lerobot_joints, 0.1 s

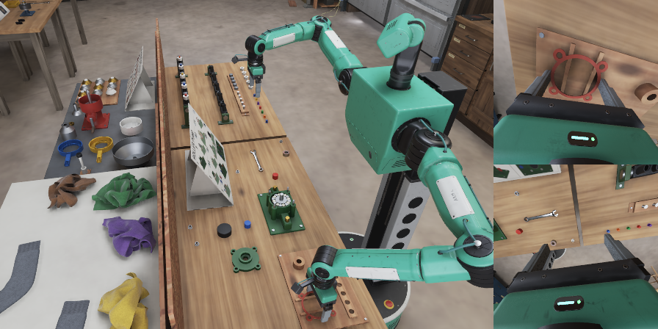R joints 0 102 4 114 103 -89 25, 436 -503 294, 0 0 -100, 0 -100 0, 110. L joints 94 75 -123 111 -101 62 -138, 459 448 27, 0 0 -100, 7 -100 0, 95. Torso joints 697. Base. Camera 818 1016 1083, -17 -76 -62, -98 22 1
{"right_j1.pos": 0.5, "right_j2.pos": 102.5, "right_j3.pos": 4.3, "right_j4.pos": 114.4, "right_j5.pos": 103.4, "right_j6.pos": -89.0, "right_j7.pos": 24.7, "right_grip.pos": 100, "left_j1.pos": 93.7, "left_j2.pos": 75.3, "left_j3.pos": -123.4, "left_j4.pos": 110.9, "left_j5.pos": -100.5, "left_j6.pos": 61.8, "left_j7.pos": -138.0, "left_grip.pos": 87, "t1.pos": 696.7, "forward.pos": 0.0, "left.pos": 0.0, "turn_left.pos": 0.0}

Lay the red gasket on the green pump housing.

{"right_j1.pos": 0.6, "right_j2.pos": 102.4, "right_j3.pos": 4.2, "right_j4.pos": 114.5, "right_j5.pos": 103.3, "right_j6.pos": -89.1, "right_j7.pos": 24.7, "right_grip.pos": 100, "left_j1.pos": 94.4, "left_j2.pos": 75.8, "left_j3.pos": -123.0, "left_j4.pos": 111.5, "left_j5.pos": -100.2, "left_j6.pos": 63.0, "left_j7.pos": -138.1, "left_grip.pos": 78, "t1.pos": 696.7, "forward.pos": 0.0, "left.pos": 0.0, "turn_left.pos": 0.0}
